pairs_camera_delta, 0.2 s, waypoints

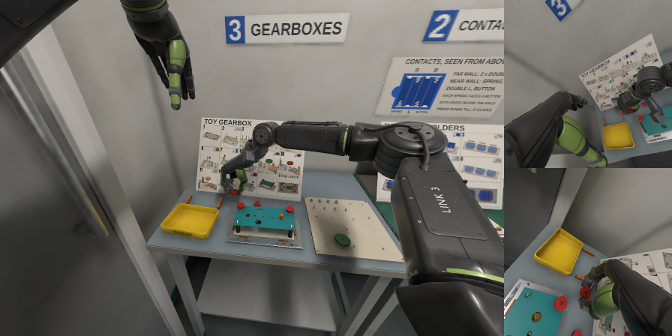R -57 74 601, 3 88 48, -95 -13 29, 17, tips 16 31 124, 24 63 125, 6 63 125, -10 43 56, -22 42 51. L -139 -142 367, 0 87 49, 10 49 -87, 96, tips 15 12 123, 21 -106 124, 4 -106 125, -13 -107 122, -28 -104 102. Base. Camera 446, 0 -87 -50

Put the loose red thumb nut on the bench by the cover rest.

R: position x=-2 y=-2 z=+16 rotation rx=+0.9 ry=+18.8 rz=+10.2 grip=-15 thumb thumb_x=+1 thumb_y=+16 thumb_z=-5 index index_x=-1 index_y=-7 index_z=-2 middle middle_x=+0 middle_y=-7 middle_z=-3 ring ring_x=+0 ring_y=+0 ring_z=+0 little little_x=+1 little_y=+0 little_z=+0 | L: position x=+0 y=+0 z=+0 rotation rx=+0.0 ry=+0.0 rz=+0.0 | base forward=+0 left=+0 turn_left=+0.0
